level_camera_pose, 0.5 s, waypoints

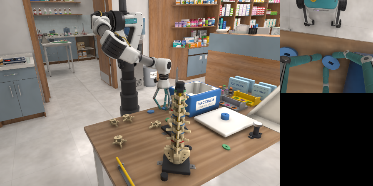R 141 555 1142, 0 100 0, 99 0 12, 31, tips 0 -20 198, 21 11 199, -20 10 199. Base. Camera 566, -1 36 93, 100 3 0
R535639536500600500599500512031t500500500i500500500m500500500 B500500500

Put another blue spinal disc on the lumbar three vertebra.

R535631535500600500599500513015t500501500i493498498m507498499
